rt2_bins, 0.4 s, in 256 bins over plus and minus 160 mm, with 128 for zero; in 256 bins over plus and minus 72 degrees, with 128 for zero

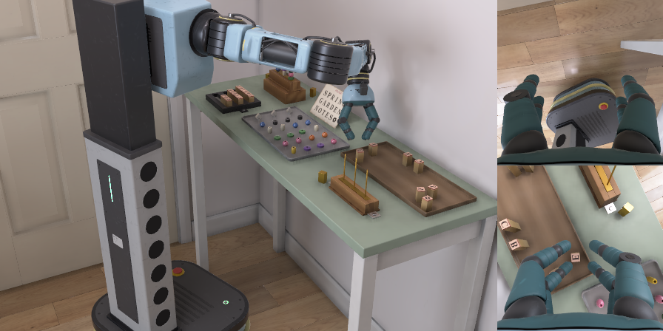R 325 -466 906, -34 -32 -89, -70 71 1, 25, tips 19 -20 131, 19 21 131, -19 20 131, -19 -20 131. L 144 377 465, 0 0 -100, 87 -49 0, 112, tips 19 66 131, 19 -66 131, -19 -66 131, -19 66 131. Base. Camera -977 -1303 1626, 64 61 -47, 69 -73 -1

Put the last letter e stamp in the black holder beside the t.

0 128 125 121 129 129 130 200 128 128 128 128 128 128 128 128 128 128 128 128 128 128 128 128 128 128 0 128 128 128 128 128 128 128 128 128 128 128 128 128 128 128
